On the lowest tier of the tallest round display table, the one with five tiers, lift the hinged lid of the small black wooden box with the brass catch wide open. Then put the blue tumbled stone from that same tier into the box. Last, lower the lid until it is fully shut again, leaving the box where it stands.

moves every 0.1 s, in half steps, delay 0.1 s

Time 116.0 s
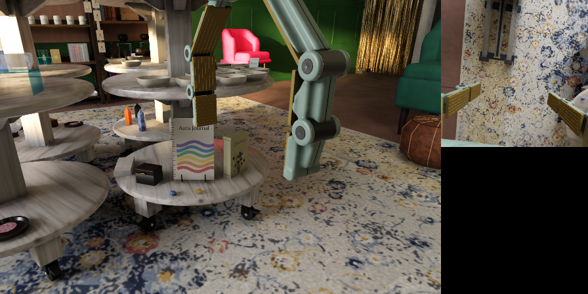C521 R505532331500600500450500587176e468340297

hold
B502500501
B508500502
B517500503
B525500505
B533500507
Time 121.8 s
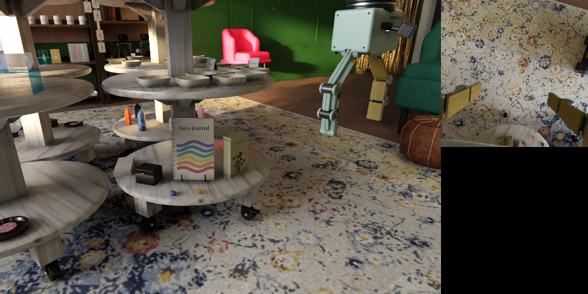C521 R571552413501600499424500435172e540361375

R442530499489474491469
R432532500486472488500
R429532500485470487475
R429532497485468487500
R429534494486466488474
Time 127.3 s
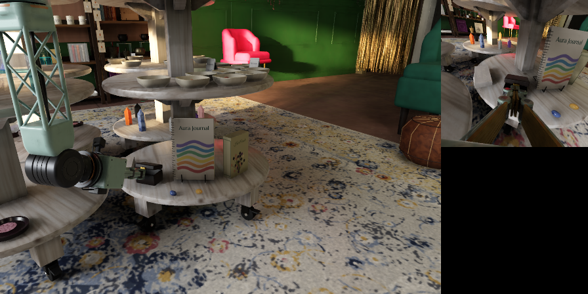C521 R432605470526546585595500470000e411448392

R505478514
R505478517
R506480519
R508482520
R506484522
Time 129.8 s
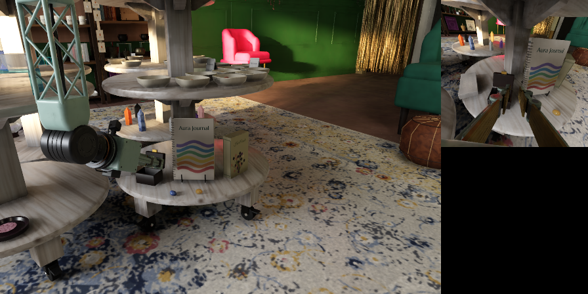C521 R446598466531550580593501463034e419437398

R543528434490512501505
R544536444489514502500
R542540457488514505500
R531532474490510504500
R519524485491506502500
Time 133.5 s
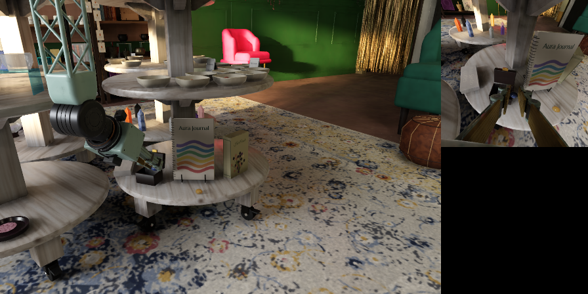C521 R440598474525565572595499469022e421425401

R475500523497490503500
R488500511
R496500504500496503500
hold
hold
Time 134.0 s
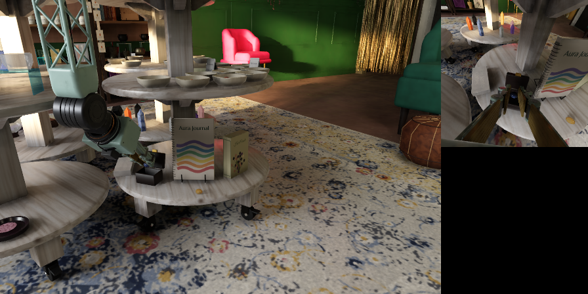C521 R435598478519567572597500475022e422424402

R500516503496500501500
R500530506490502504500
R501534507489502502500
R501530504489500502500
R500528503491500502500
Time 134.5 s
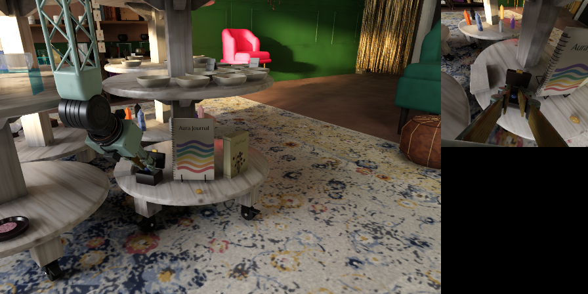C521 R435604480519571567596499474022e423428401

R501522501494500503514
R501510501497500503507
hold
hold
hold
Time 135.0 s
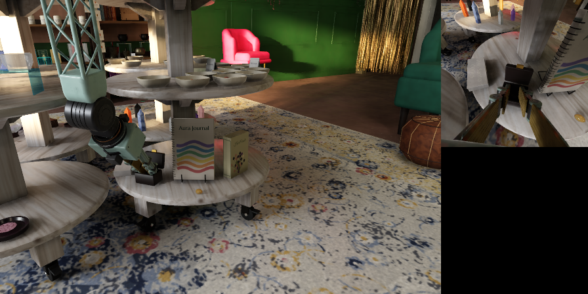C521 R435608480518574565596500474029e424429401

hold
hold
hold
R500484497506500497490
R501464499513500496490
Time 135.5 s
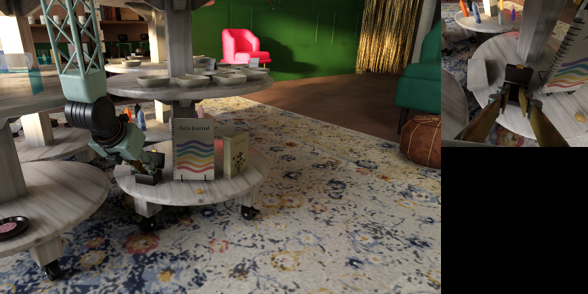C521 R436606480518573566596500474030e424429401

R505446512522500494480
R510442526530500491474
R514440536536502489500
R518444540536504489500
R518460543530502491500
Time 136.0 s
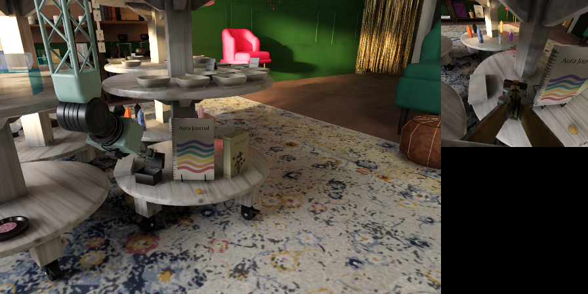C521 R438593485522556580596500473000e422429400

R514482542522502494500
R511500539513500496500
R508510533509500498500
R506514522504500499500
R501514504
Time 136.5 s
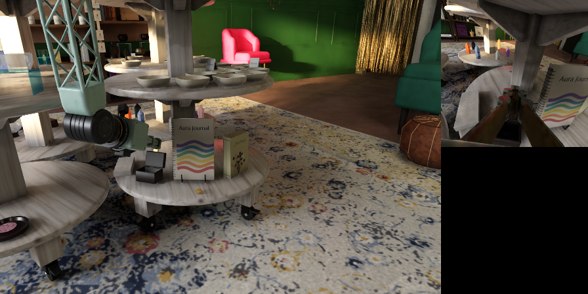C521 R442591495525544586596500472000e424438398

R498504491
R492500483
R491498476
R491500476
R491502476
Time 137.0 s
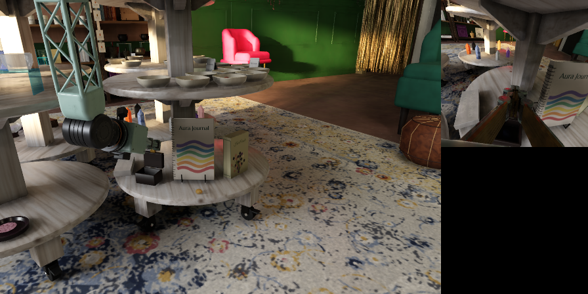C521 R441590492525543587596500472000e423437398

R490504477
R488504473
R488506473
R488508473
R489514470
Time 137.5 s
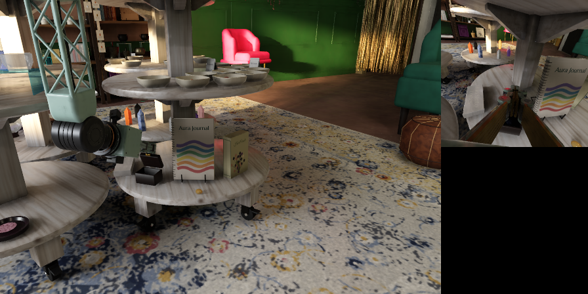C521 R438591485525544586596500473000e419437398

R490518471
R490520474
R491524478
R491528481
R495526486
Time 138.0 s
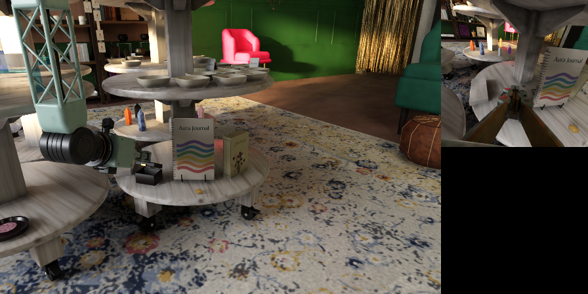C521 R435597478525544586596500472000e416443395

R498520491
hold
R500506497
hold
hold
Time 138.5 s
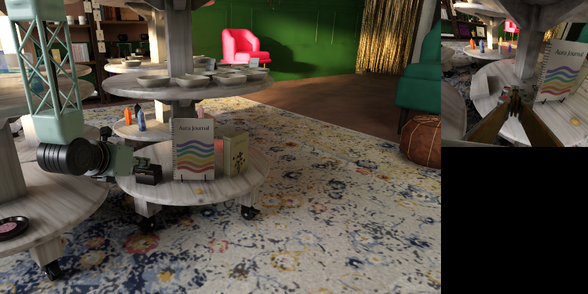C521 R434600476525543587596500472000e415446394

R500496497499500501514
R499486496499500501522
R498478486
R493478471497498500540
R486488443499498499532
R481502420500498500538
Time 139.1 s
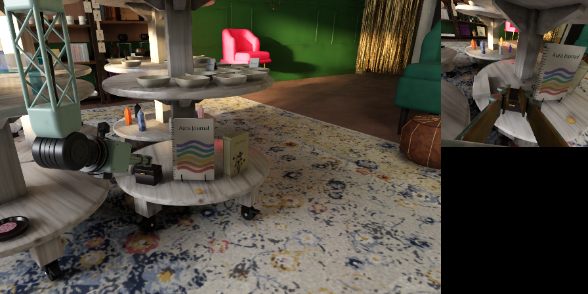C521 R433595469524545586596500474048e413439396

R479508411500498500500
R481508417500498500518
R486508437
R489506458
R494504478501500499500
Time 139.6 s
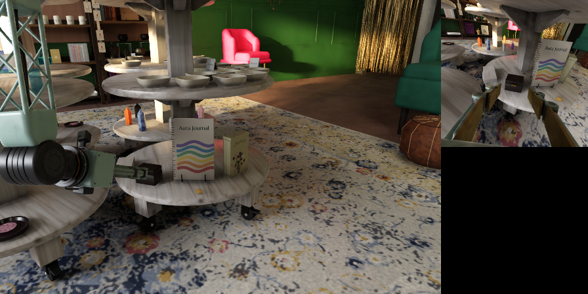C521 R428597450521546586597501476080e405441393

hold
hold
hold
hold
hold
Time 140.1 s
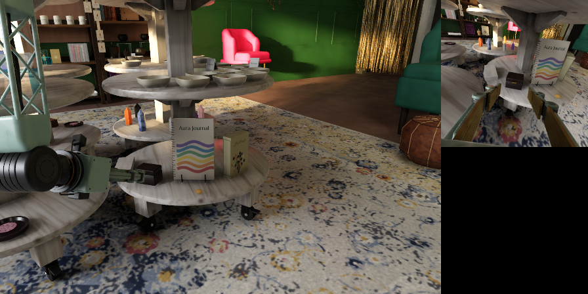C521 R428597449522545587597500476080e405442392

hold
hold
hold
hold
hold
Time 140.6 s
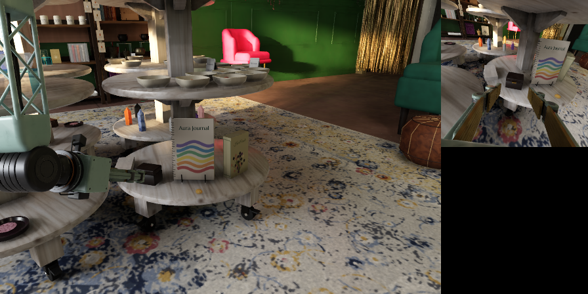C521 R428597449522545587597500476080e405442392

done
